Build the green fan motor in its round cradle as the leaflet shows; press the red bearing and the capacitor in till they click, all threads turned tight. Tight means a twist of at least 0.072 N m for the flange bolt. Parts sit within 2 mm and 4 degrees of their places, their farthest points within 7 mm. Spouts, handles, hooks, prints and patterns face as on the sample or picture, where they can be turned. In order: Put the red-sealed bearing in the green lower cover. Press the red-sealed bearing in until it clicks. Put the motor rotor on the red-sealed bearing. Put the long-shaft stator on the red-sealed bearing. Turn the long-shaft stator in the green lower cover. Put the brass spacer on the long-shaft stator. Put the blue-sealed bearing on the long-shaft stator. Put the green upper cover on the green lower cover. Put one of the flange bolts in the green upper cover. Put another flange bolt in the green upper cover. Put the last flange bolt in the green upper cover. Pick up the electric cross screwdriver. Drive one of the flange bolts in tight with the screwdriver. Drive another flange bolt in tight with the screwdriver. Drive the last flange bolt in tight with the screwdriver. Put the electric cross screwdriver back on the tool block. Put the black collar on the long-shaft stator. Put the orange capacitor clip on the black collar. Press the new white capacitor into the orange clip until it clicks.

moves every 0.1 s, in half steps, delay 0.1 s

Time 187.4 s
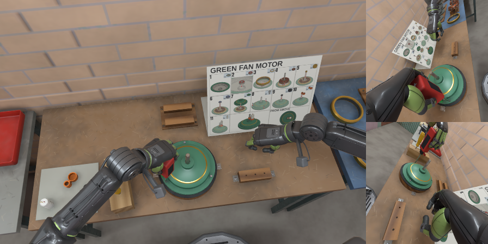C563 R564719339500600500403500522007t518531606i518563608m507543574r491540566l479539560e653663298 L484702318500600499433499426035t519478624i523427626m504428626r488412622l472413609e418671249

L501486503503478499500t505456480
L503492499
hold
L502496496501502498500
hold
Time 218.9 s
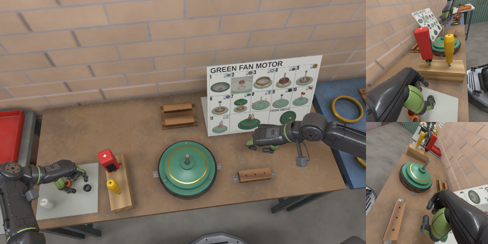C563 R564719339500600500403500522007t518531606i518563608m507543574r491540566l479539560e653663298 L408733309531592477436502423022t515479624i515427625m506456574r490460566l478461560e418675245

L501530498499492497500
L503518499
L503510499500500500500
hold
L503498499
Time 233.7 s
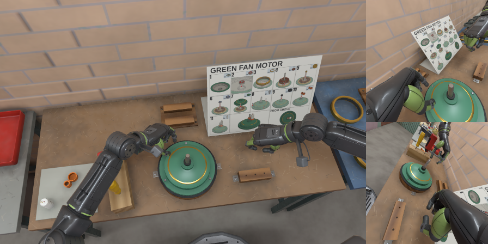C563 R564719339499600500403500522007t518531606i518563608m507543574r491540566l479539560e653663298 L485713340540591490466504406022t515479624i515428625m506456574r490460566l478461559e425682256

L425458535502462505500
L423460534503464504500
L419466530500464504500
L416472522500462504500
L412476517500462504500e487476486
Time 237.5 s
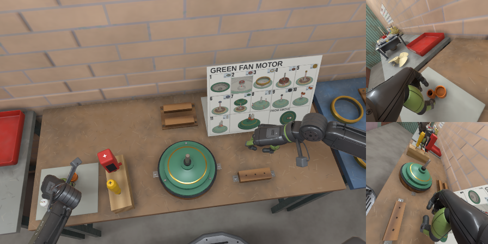C563 R564719339500600500403500522007t518531606i518563608m507543574r491540566l479539560e653663298 L391744313503597524597504475022t515479624i515428625m506456574r490460566l478461559e413666226

L504516497
L503510499
L501504498
hold
hold
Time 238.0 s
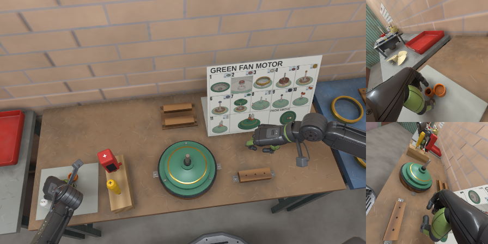C563 R564719339500600500403500522007t518531606i518563608m507543574r491540566l479539560e653662298 L390747313503597525597504475022t515479624i515428625m506456574r490460566l478461559e413668227

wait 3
L503496499
hold
hold
L503496499t500496500i500504500
hold
Lt500496500
Lt500496500i500504500
hold
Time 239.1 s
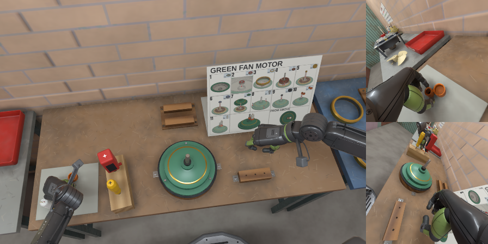C563 R564719339500600500403500522007t518531606i518563608m507543574r491540566l479539560e653662298 L390747313503597525597504475016t515475624i515431625m506456574r490460566l478461559e413668227

Lt500497500i500504500
Lt500497500i500504500
Lt500497500i500504500
Lt500496500i500504500
Lt501493498i501507498m500500499r500500499
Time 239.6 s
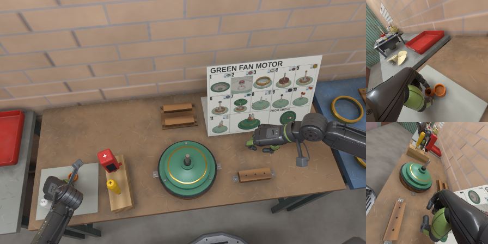C563 R564719339500600500403500522007t518531606i518563608m507543574r491540566l479539560e653662298 L391747313503597525597504475010t515471624i515436626m506456574r490460566l478461559e413668227

Lt501483494i502516494m500500497r500500497l501500498
Lt502476491i504524490
Lm500500497r500500497l501500497
Lt502476491m500500497r500500497
Lm500500497l501500498
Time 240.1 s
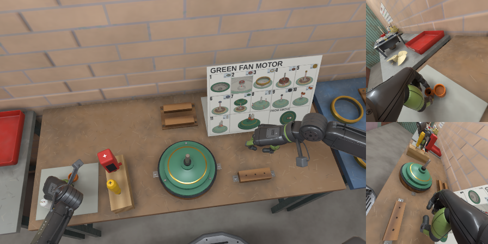C563 R564719339500600500403500522007t518531606i518563608m507543574r491540566l479539560e653662298 L390747313503597525597504475007t515469624i516437625m506456571r490460563l479461557e413668227

Lm500500497r500500497l500500498
hold
Lm500500497r500500497l500500498
hold
Lm500500497r500499498l500499498
hold
Lm500499498r500499498
Lt503477492m500499498r499499499l500499499
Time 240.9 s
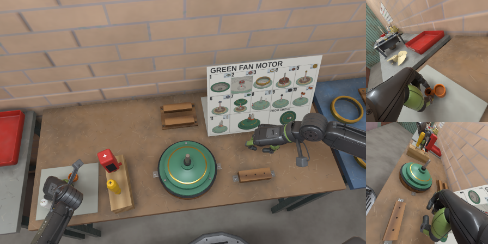C563 R564719339500600500403500522007t518531606i518563608m507543574r491540566l479539560e653662298 L390747313503597525597504475007t515469624i516437625m506456564r490459558l478460552e413668227

L503490499
L503476499
L503456499500504500500r500498499l500499499
L504440502500510500500
L511424510500516500500
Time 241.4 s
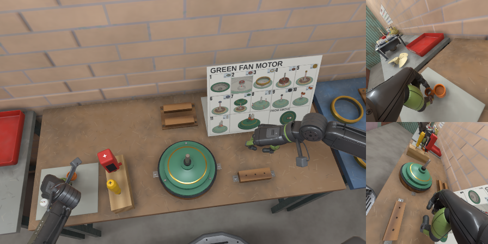C563 R564719339500600500403500522007t518531606i518563608m507543574r491540566l479539560e653662298 L391741313503597524596504473008t515469624i516437625m506455563r490458556l478458551e413665225

L518410521500520500500
L529400531500522500500
L540402539500524500500
L550408547500524500500
L555416549500524500500
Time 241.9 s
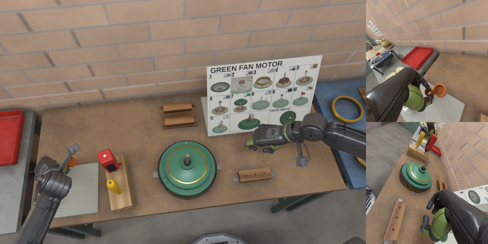C563 R564719339500600500403500522007t518531606i518563608m507543574r491540566l479539560e653662298 L398717322508597524589504454008t515469624i516437625m506455563r490457556l478458551e412658223

L563422551500524500500
L571426551500524500500
L579434548500524500500
L585440545500524500500t504476491
L591448541500522500500
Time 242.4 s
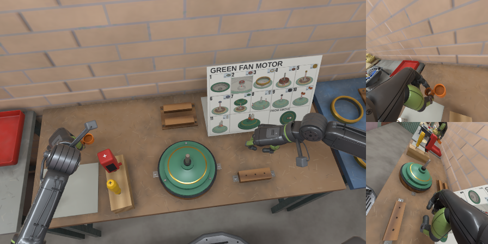C563 R564719339500600500403500522007t518531606i518563608m507543574r491540566l479539560e653662298 L417698336513597521576504435008t515469624i516437625m506455563r490457556l478458551e413664234

L597456535500522500500
L603464527500524500500e517510558
L605472519502524501500
L610480510502524501500
L612490502500524500500
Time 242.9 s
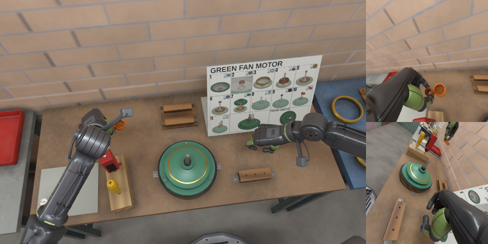C563 R564719339500600500403500522007t518531606i518563608m507543574r491540566l479539560e653662298 L444689344517597518560504420008t516469624i516437625m506455563r490457556l478458551e417668249

L609498494501524498500
L608508484501524498500
L608518475500524500500
L604524469500524500500e518518525
L595530466500522500500
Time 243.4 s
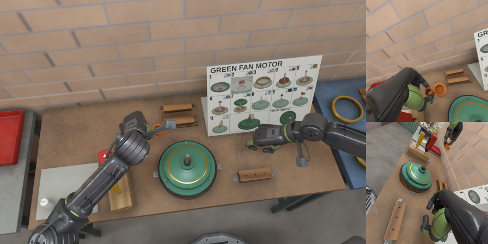C563 R564719339500600500403500522007t518531606i518563608m507543574r491540566l479539560e653662298 L474691341520597513541504409008t516469624i516437625m506455563r490457556l478458551e423673260

L582534464500520500500
L561536469499518497500
L535532480501512498500
L517528489500506500500
L507520495
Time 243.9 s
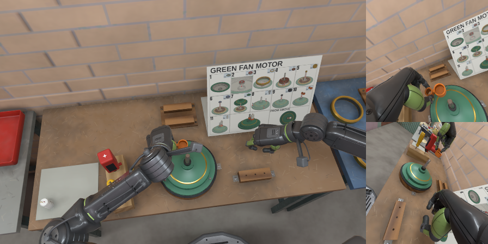C563 R565719339499600500403500522007t518531606i518563608m507543574r491540566l479539560e653662298 L490701333522597510527504404008t516469624i516437625m506455563r490457556l478458551e427679263

L501512498
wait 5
L499498497
hold
L499498497
hold
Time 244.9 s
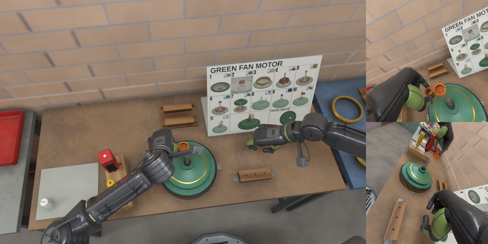C563 R565719339499600500403500522007t518531606i518563608m507543574r491540566l479539560e653662298 L491703333522597510526504404008t516469624i516437625m506455563r490457556l478458551e427680262

hold
L515502492500502500500
L532506487499504497500
L542508484499504497500
L544508485499504497500
L536510487498504499500
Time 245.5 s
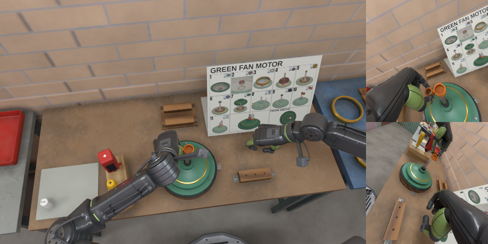C563 R564719339499600500403500522007t518531606i518563608m507543574r491540566l479539560e653662298 L496705331524597509524503403008t516469624i516437625m506455563r490457556l478458551e429682264

L523514490
L510516494
L502516496501502498500
L499514497
L499512497
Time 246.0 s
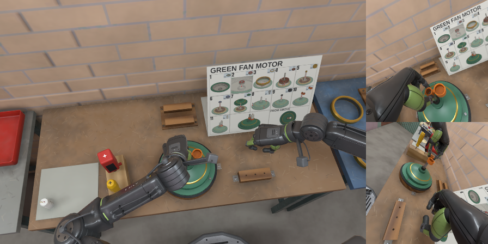C563 R565719339499600500403499522007t518531606i518563608m507543574r491540566l479539560e653662298 L502709329525597507522502402008t516469624i516437625m506455563r490457556l478458551e432686265

hold
hold
hold
L499520497t503469487i505530486
L499538497t503467485i506532484
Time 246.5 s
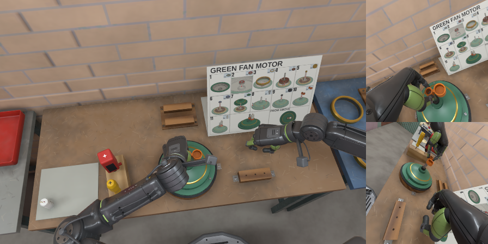C563 R565719339499600500403499522007t518531606i518563608m507543574r491540566l479539560e653662298 L502710329525596508522503402008t516469624i516437625m506455563r490457556l478458551e431686264

L499550497e499512488
L499554497
L499548497
L499538497
L499530497
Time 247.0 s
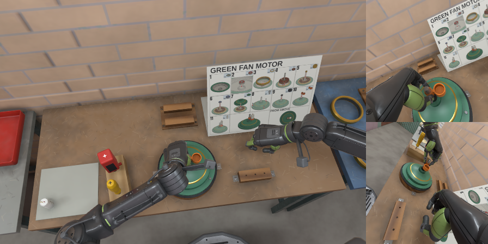C563 R565719339499600500403499522007t518531606i518563608m507543574r491540566l479539560e653663298 L502720329525596508522503402007t517468624i515438625m506455563r490457556l478458551e431689261

L501524498
hold
hold
L499508497
hold
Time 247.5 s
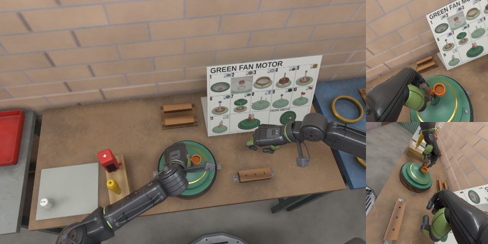C563 R564719339499600500403500522007t518531606i518563608m507543574r491540566l479539560e653663298 L502724329525597508522503402007t516468624i515438625m506455563r490457556l478458551e432691260

hold
hold
L501508498499504502500
L501508498499506502500
L499508497498506499500
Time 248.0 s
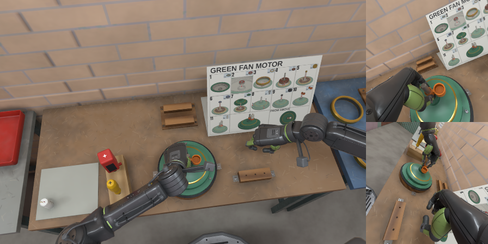C563 R565719339499600500403499522007t518531606i518563608m507543574r491540566l479539560e653663298 L502724329525597508521503402007t517468624i515438625m506455563r490457556l478458551e431691260

Lt501467485i506533484
hold
L502506496499500502500
hold
hold
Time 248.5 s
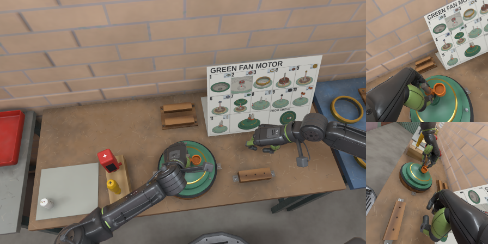C563 R565719339499600500403500522007t518531606i518563608m507543574r491540566l479539560e653663298 L502724329525597507518503402007t516468624i516437625m506455563r490457556l478458551e431690260

L501502498t501475490i504526489
L499498497t500491497i501509497
Lt500501500i500499500
Lt500503500i501497500
Lt500504500i501495500
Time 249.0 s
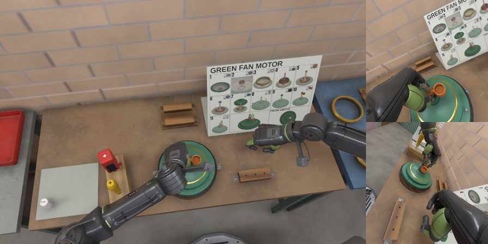C563 R565719339499600500403500522007t518531606i518563608m507543574r491540566l479539560e653663298 L502724329525597507518502402010t516470624i516436625m506455563r490457556l478458551e431690260

L499496497t499511500i500490500m500501505r500502503l501502503
L488484496t499509500i499491500m500501506r500501503l501503505
L473472495t499506500i499496500m500500506r500502507l500501503
L462462491499498502500m500500506r500501504l500501505
L454454489500496504500m500500505
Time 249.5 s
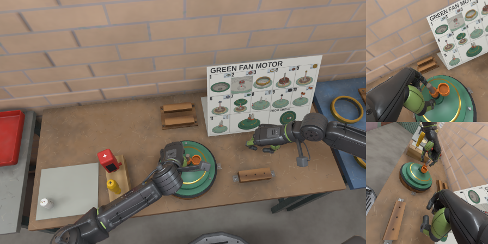C563 R565719339499600500403499522007t518531606i518563608m507543574r491540566l479539560e653663298 L498720329525597507518502402024t515480624i515426625m506456569r490459561l478460555e429688259

L440442485499492506500m500501504r500500502l501501504
L429436481497490510500r500500502
L419434478497488510500m500500501r500500502
L413438477497486510500r500500502e464440456
L410444473496488512500e468440449
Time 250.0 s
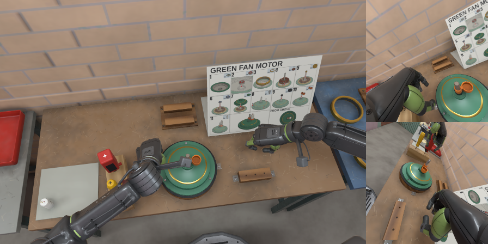C563 R565719339499600500403499522007t518531606i518563608m507543574r491540566l479539560e653663298 L479704324517598507527502404024t515480624i515427625m506457574r490459564l479461559e420676251

L407448471496488512500e471444440
L405456471496486512500e475446435
L405462471496486512500
L403466470496488512500
L401472469496488512500
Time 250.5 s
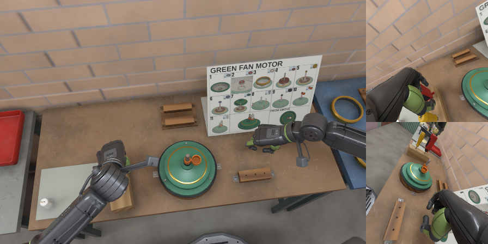C563 R564719339499600500403500522007t518531606i518563608m507543574r491540566l479539560e653663298 L453692317506600506538503408024t515480624i515427625m506457574r490459565l479461559e413661234

L400478468494488511500
L398484467494486511500
L398494467494486511500
L400500466494488511500
L400508466494488511500
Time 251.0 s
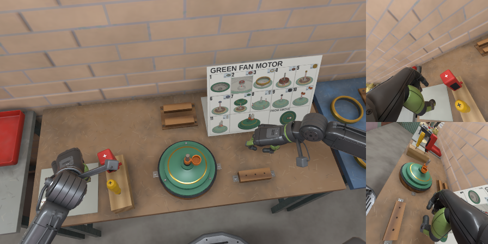C563 R564719339500600500403500522007t518531606i518563608m507543574r491540566l479539560e653663298 L425688308496600501549503413024t515480624i515427625m506457574r490459565l479461559e412649216

L401516469494486511500
L403528470494486511500
L406538469494488511500
L414550471495488509500
L421560474495486509500
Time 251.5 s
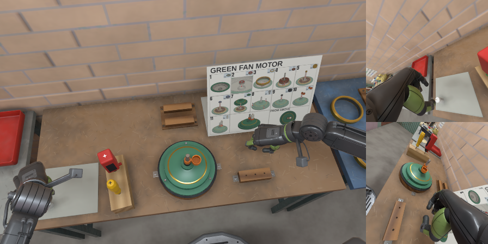C563 R564719339500600500403500522007t518531606i518563608m507543574r491540566l479539560e653663298 L397696299487599495559503419024t515480624i515427625m506457574r490459565l479461559e415641206

L434574479493486510500
L448584484493488510500
L465586489495488509500
L480580492496490507500
L493562496496494507500
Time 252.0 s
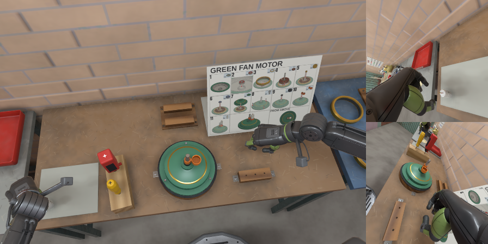C563 R564719339500600500403500522007t518531606i518563608m507543574r491540566l479539560e653663298 L382718295481597487568503427024t515480624i515427625m506457574r490459565l479461559e413644210

L501542498497496505500
L503526499
L503514499
L503506499
hold
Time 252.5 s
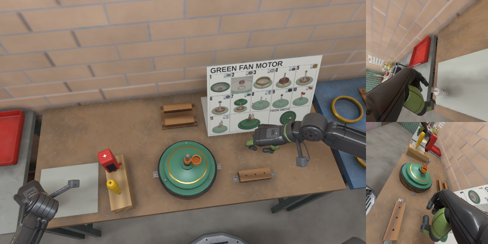C563 R564719339500600500403500522007t518531606i518563608m507543574r491540566l479539560e653663298 L381727294479597484569504428024t515480624i515427625m506457574r490459565l479461559e412649215

L501498498
hold
hold
hold
L504496497
hold
L504496497
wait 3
L496510503500496500500
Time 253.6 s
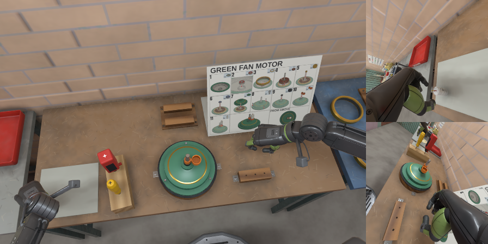C563 R564719339500600500403500522007t518531606i518563608m507543574r491540566l479539560e653663298 L381727294479596484569504428024t515480624i515427625m506457574r490459565l479461559e412649215

L491524504
L490530506500496500500
L491528504502496501500
L495522502
L500518500
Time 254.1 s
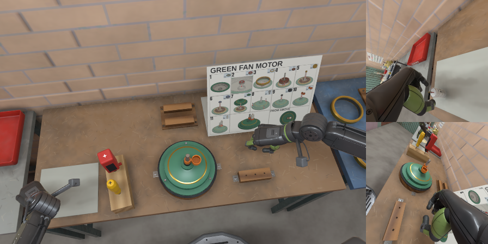C563 R564719339500600500403500522007t518531606i518563608m507543574r491540566l479539560e653663298 L379734295479597484572504430024t515480624i515427625m506457574r490459565l479461559e412653218

L503516499
L503516499
L501512498
L501508498500498500500
L501504498
